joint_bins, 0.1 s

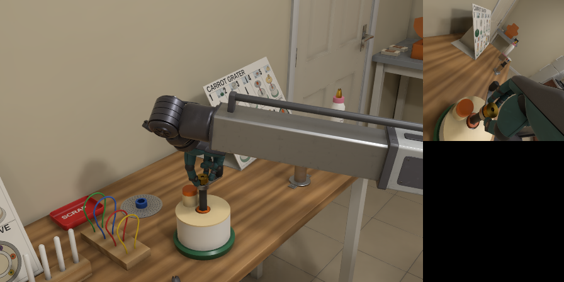R joints -25 96 304 -35 -112 111, 763 221 1069, 1 0 -100, -8 -100 0, 25, tips 13 26 122, 24 67 123, 5 66 122, -8 28 65, -17 31 57. Torso joints 691. Base. Camera 131 945 1635, 57 -69 -44, -77 -63 -2

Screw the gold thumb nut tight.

127 128 112 124 148 98 72 128 127 128 128 129 128 128 130 128 128 128 128 128 128 128 128 128 128 128
